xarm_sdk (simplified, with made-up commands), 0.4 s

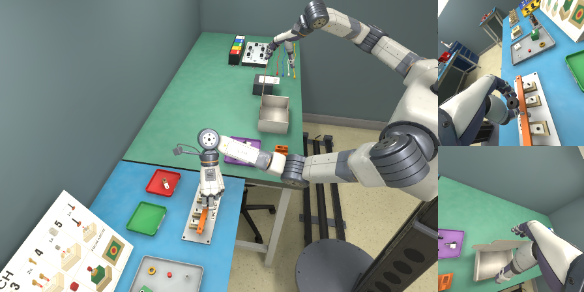R 599 -126 373, 0 0 -100, 100 0 0, 96, tips 15 -12 123, 21 106 124, 4 106 125, -13 107 122, -28 104 102. L 499 421 86, 1 0 -100, 74 -68 1, 23, tips 15 -27 124, 25 -64 125, 6 -66 126, -10 -43 56, -22 -42 51. Camera 81 846 886, 48 -56 -67, -76 -66 0
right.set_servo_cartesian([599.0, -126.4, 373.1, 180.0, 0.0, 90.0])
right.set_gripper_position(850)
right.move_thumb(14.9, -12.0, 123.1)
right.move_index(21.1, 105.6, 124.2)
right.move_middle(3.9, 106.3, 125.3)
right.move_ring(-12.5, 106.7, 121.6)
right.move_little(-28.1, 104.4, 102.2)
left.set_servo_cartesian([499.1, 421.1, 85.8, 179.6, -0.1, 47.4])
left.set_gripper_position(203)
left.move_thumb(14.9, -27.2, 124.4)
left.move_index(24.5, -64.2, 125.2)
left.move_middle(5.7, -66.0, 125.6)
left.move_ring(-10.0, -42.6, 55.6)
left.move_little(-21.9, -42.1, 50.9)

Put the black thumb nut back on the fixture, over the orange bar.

right.set_servo_cartesian([599.1, -126.4, 373.5, 180.0, 0.0, 90.0])
left.set_servo_cartesian([514.4, 409.8, 81.2, 179.9, -0.2, 74.9])
left.set_gripper_position(74)
left.move_thumb(16.1, -44.6, 119.8)
left.move_index(22.9, -56.0, 123.0)
left.move_middle(5.6, -57.5, 122.6)
left.move_ring(-10.2, -42.5, 55.7)
left.move_little(-21.4, -41.6, 51.3)
